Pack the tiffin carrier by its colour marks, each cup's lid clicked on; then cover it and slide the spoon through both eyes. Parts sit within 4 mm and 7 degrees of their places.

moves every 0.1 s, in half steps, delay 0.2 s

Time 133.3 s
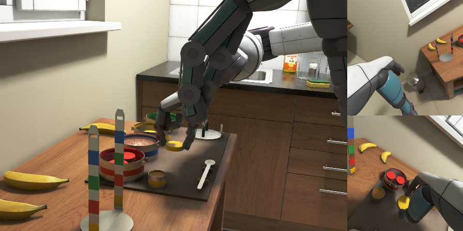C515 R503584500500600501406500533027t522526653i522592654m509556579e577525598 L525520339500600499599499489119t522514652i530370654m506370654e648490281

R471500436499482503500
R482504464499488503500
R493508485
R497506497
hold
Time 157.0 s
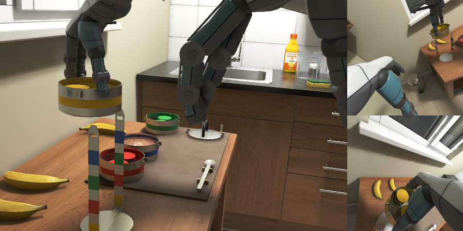C515 R460533436502600496443504582113t521492653i530625655m506625655e531475515 L524520339501600499599499489119t522514652i530370654m506370654e648489281

hold
hold
R502502499499500498500
R504506499
R510516497501498497500
R517524495
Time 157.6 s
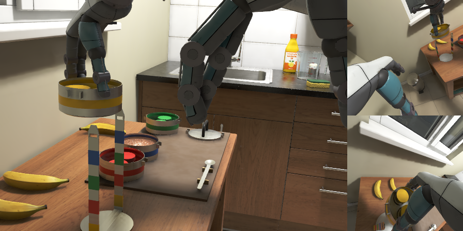C515 R461533436502600496442505582113t521492653i530625655m506625655e530475515 L525520339500600500599499489119t522514652i530370654m506370654e649489281

R525530494499500498500e501496502
R529532493e504480501 Le497508499
R529530493e502488499
R523532495e498508501
R511540496e495522497
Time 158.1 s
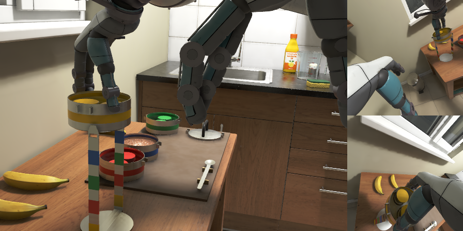C515 R466542434504600496442505581113t522492653i530625655m506625655e531475516 L525520339500600500599500489119t522514652i530370654m506370654e648490281

R504550499e494524495
R500562500
R500576500
R502594499e492554496
R502598499e493554492
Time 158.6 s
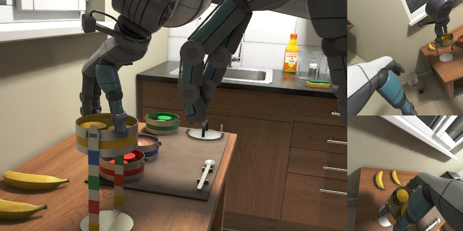C515 R469556434504600496442506581113t521492653i530625655m506625655e529484515 L525520339500600500599500489119t522514652i530370654m506370654e648490281

R502602499e495554491
R500598500
R503590501e499564496
R503574501
R500552500
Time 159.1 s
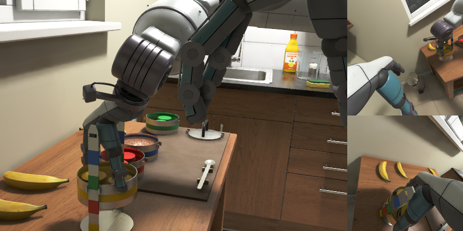C515 R469583433504600496442506581113t521492653i530625655m506625655e528500513 L525520339500600500599499489119t522514652i530370654m506370654e648490281

R502534499
R502516499t500532503i498479503m501488500
R500506500
R500504500
hold
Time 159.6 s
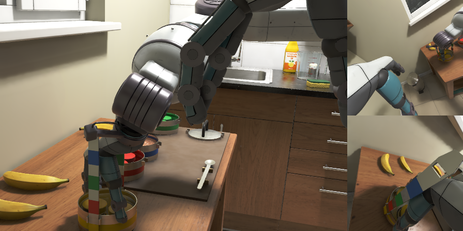C515 R469594434504600496442505581113t521492653i530625655m506625655e528506512 L525520339500600500599499489119t522514652i530370654m506370654e648490281

hold
Rt500516503i499490502m501495501
Rt500499500i500499500m500499500
Ri500500501m500501500
Ri500501500
Rt500501500m500501500
Rm500501500
Rt500496499i500503499m500505500
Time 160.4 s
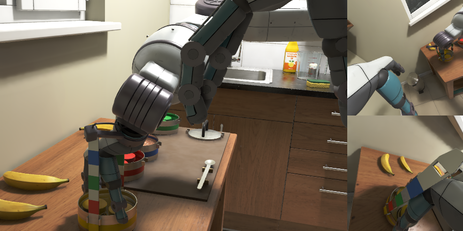C515 R469594434504600496442505581118t521488652i530627654m506626654e528506512 L525520339500600500599499489119t522514652i530370654m506370654e648490281

R500500500t500492497i500508497m500509498
Rt500492496i500509496
Rt500495498i500505498m500504498
R500498500t500499499i500501499
R500488500
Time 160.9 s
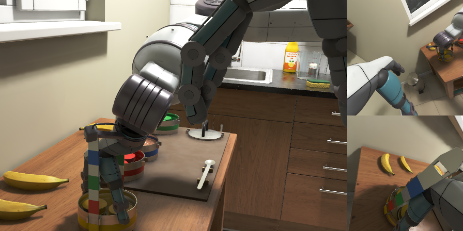C515 R469595434504600496442505581119t521482650i530634652m506635653e528506512 L525520339500600500599500489119t522514652i530370654m506370654e648490281

R501474502500498500500
R500452508500494500500
R499430517500490500500e501448531
R499406530500482500500e506432551
R500392540500472500500e511428568
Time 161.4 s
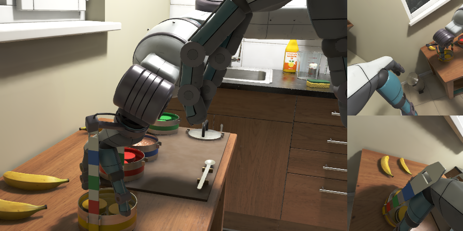C515 R469589434504600496440505580119t521481649i530635651m506636652e528503514 L525520339500600500599499489119t522514652i530370654m506370654e648490281

R499390551500466500500e520424584
R502398558499460498500e528430594
R500420567500454500500
R501456577500448500500
R499496584500442500500
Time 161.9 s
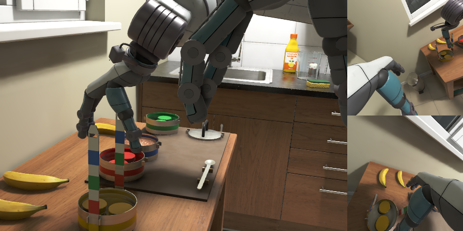C515 R469559447504600498418505557119t521481649i530635651m506636652e534481540 L525520339500600500599500489119t522514652i530370654m506370654e648490281

R500534592499438498500e555518627
R501560596497436499500e559534622
R500570594498436501500e564544616 Le500498500
R502576594498436501500e567544605
R502574594496438499500e567538592
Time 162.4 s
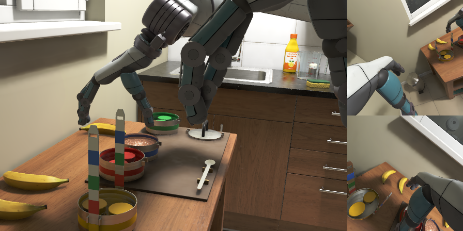C515 R470564471505600501400505503119t521481649i530635651m506636652e549486572 L525520339500600500599500489119t522514652i530370654m506370654e648491281

R504576587497444499500
R500566573498452501500
R499550551498466501500
R499536532497480499500
R500520515499490498500
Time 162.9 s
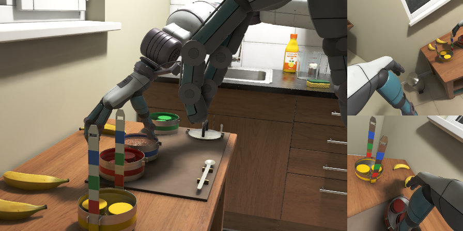C515 R470582494503600503412504452119t521481649i530635651m506636652e562495589 L525520339500600500599500489119t522514652i530370654m506370654e648490281

R501510504
R499506498500500500500
hold
R500500500
hold
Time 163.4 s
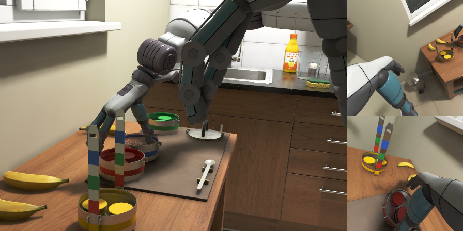C515 R470586496503600502416504446119t521481649i530635651m506636652e563497590 L525520339500600500599500489119t522514652i530370654m506370654e648490281

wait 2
R500504500
R500508500
R500518500
R500524500e497506497
R500526500e497506497
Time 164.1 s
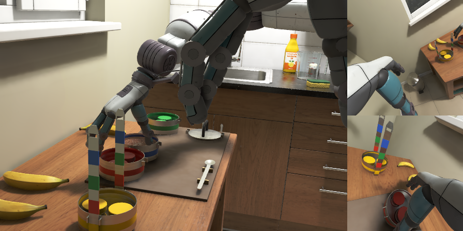C515 R470587496503600502416504447119t521481649i530635651m506636652e563498590 L525520339500600500599500489119t522514652i530370654m506370654e648490281

R500524500t500501501i500499501m500497501e497508497
R500518500t500505503i500495503m500494503
R500508500t500508504i500492504m500491503
R500504500t500510503i500489503m500490501
Rt500510502i500489502m500495500
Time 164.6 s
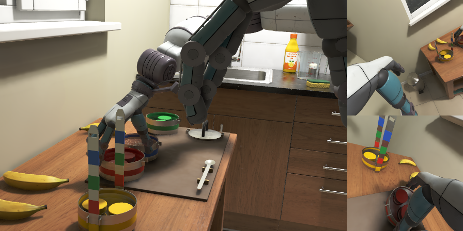C515 R470593496504600502416504447119t521482650i530634652m506633653e562499589 L525520339500600500599499489119t522514652i530370654m506370654e648490281

Rt500499500i500501500m500501500
Rt500510503i500497502m500498501
Rt500523504i499488503m500493501
Rt501530504i499482504m500490501
Rt501528504
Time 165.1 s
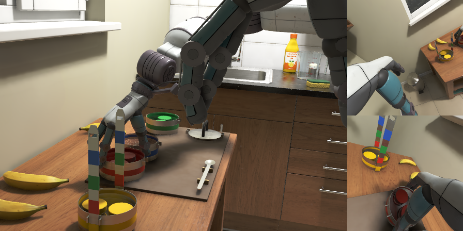C515 R470593496503600502416504447118t521489653i530628654m506627655e562500589 L525520339500600500599500489119t522514652i530370654m506370654e648490281

Rt501531504i499479504m500486500
R500498500
R499490496500504500500
R496474489500508500500
R495444478500516500500
R496418468500524500500e490462488
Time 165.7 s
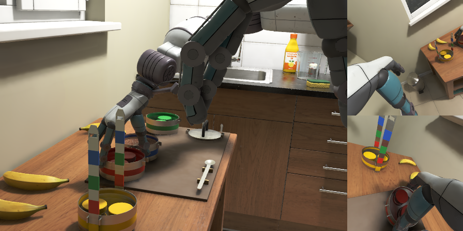C515 R470592496504600502415504448114t522491653i530625655m505625655e561499589 L525520339501600500599499489119t522514652i530370654m506370654e648490281

R494400460500530500500e483448478
R492388454500532500500e478446471
R493384452500534500500e477440465
R491386452502536499500e474438458
R491384452503536501500e472436450
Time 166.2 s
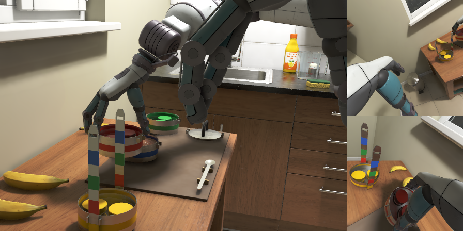C515 R469568486504600501404504471114t522491653i530625655m505625655e557486583 L525520339501600500599499489119t522514652i530370654m506370654e648490281

R493388452502536499500e472434444
R491390451500536500500e472434438
R492402448502538499500t499532504m501488500e472436431
R490420440502542499500e465444417
R489446432502548499500e460452401
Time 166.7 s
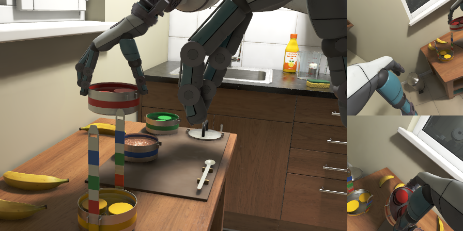C515 R466538473504600499400504507114t522491653i530625655m505625655e550469568 L525520339501600499599499489119t522514652i530370654m506370654e648490281

R489474424502556499500e453470385
R487490418502560499500e453478370
R486502416502562499500e455492363
R487508418502562499500e461502361
R489514426502556499500e471508375
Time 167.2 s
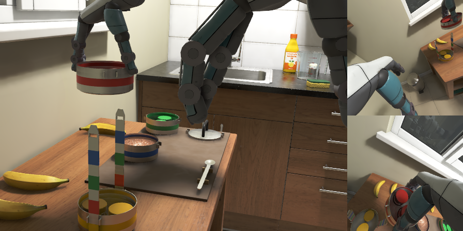C515 R463527453504600497416505554114t521491653i530625655m505625655e538461537 L525520339501600499599499489119t522514652i530370654m506370654e648490281

R493518437503546501500
R495518458503532501500
R497516476500518500500
R497510490500508500500
R499506498
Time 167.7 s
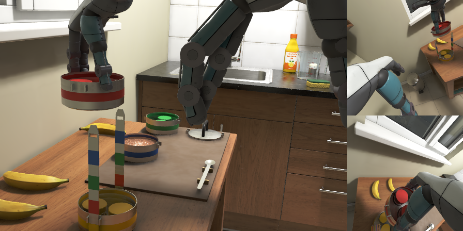C515 R461531437502600496447505584114t521490653i530625655m505625655e533465512 L525520339501600500599499489119t522514652i530370654m506370654e648490281

hold
hold
hold
hold
R501498502
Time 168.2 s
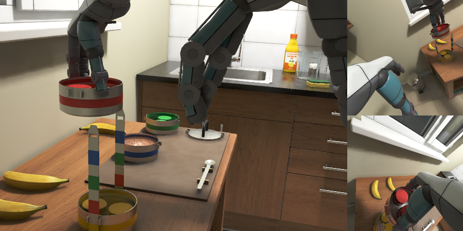C515 R461533436502600496448505586114t521490653i530625655m505625655e533466511 L525520339500600500599500489119t522514652i530370654m506370654e648490281

hold
hold
hold
R502502499t501532504i499482503
R504506499
R510516499498500501500
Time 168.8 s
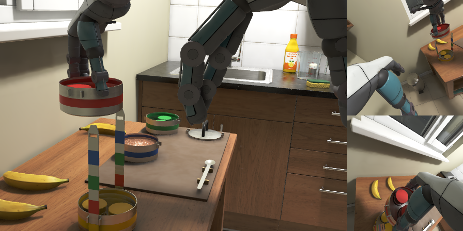C515 R461533436502600496448505585114t521490653i530625655m505625655e533466512 L525520339500600500599500489119t522514652i530370654m506370654e648490281

R518524496
R525530494
R529530493499498498500e497510505
R527532493e497510503
R521532493e498508501
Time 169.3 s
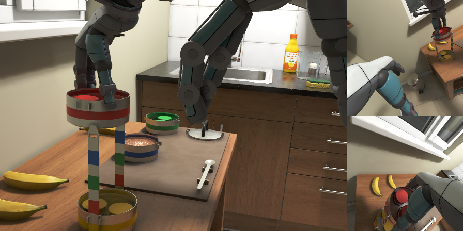C515 R466540435502600495448505585114t521490653i530624655m506625655e532469514 L525520339500600500599499489119t522514652i530370654m506370654e648490281

R513538496
R506548498
R500562500
R500576500e492538494
R502588499e489544493
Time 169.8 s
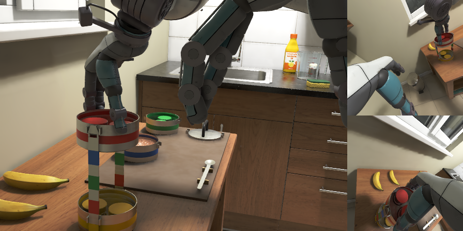C515 R469551434503600495448506585114t521490653i530624655m506625655e531473514 L525520339500600500599500489119t522514652i530370654m506370654e648490281

R502592499e491552490
R500586500e493546490
R503574501
R502552499
R500530500
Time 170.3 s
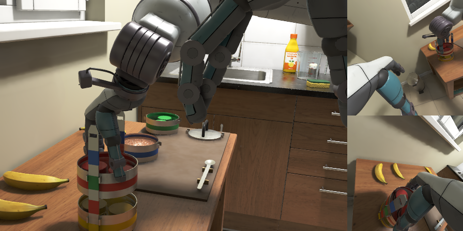C515 R469577434503600495448506585114t521490653i530625655m506625655e528488511 L525520339501600500599499489119t522514652i530370654m506370654e648490281

R500516500
R503508501
hold
R500500500
hold
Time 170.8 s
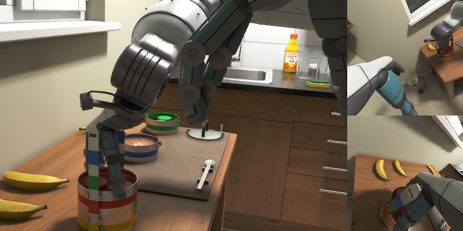C515 R469582434503600495448505585114t522490653i530625655m506625654e528491511 L525520339500600500599500489119t522514652i530370654m506370654e648490281

hold
hold
R500502500
Rm501487501
R500504500
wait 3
Rt500516503i499492502m501494501
Rt501500500i500499500m500499500
Rt500499500i500501500m500501500
hold
Rt500501500m500501500
Rt500501500i500499500m500501500
Rt500497499i500503499m500506499
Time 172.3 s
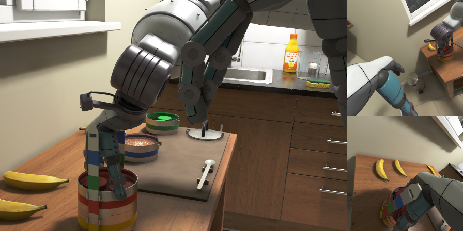C515 R469582434503600495448505585119t522487652i530628654m506627654e528491511 L525520339500600500599500489119t522514652i530370654m506370654e648490281

Rt500492496i500508496m500508497
Rt500492495i500509495
Rt500497498i500506497
Ri500501500
R500494500i500499501
